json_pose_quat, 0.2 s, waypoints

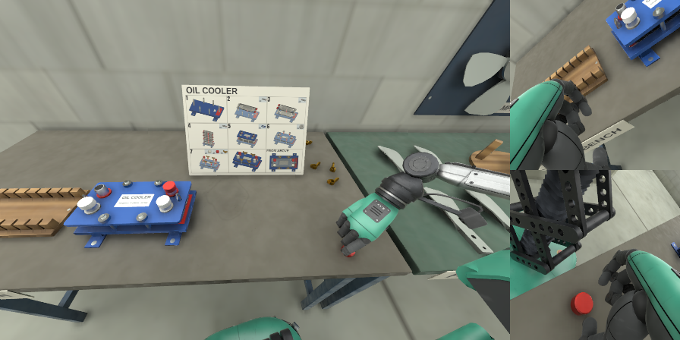R 248 -317 885, 0 0 -100, -30 95 0, 27, tips 16 18 106, 17 76 107, 6 44 74, -10 40 66, -21 39 59. L 301 463 979, 0 0 -100, -99 17 0, 27, tips 16 -18 107, 16 -76 108, 7 -43 74, -10 -40 66, -22 -39 60. Base. Head -15 36. Camera 140 -23 1297, 70 -21 -68, -26 -97 3
{"right": {"position": [0.248, -0.317, 0.885], "rotation": [0.002, -0.153, 0.988, 0.002], "gripper": 0.027, "thumb": [0.016, 0.018, 0.106], "index": [0.017, 0.076, 0.107], "middle": [0.006, 0.044, 0.074], "ring": [-0.010, 0.040, 0.066], "little": [-0.021, 0.039, 0.059]}, "left": {"position": [0.301, 0.463, 0.979], "rotation": [0.000, 0.644, -0.765, 0.002], "gripper": 0.027, "thumb": [0.016, -0.018, 0.107], "index": [0.016, -0.076, 0.108], "middle": [0.007, -0.043, 0.074], "ring": [-0.010, -0.040, 0.066], "little": [-0.022, -0.039, 0.060]}, "base": [0.000, 0.000, 0.000], "head": [-0.263, 0.629]}

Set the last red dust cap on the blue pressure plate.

{"right": {"position": [0.249, -0.315, 0.879], "rotation": [0.001, -0.152, 0.988, -0.001], "gripper": 0.028, "thumb": [0.016, 0.018, 0.107], "index": [0.016, 0.076, 0.107], "ring": [-0.010, 0.041, 0.065]}, "left": {"gripper": 0.028, "ring": [-0.010, -0.040, 0.065]}}
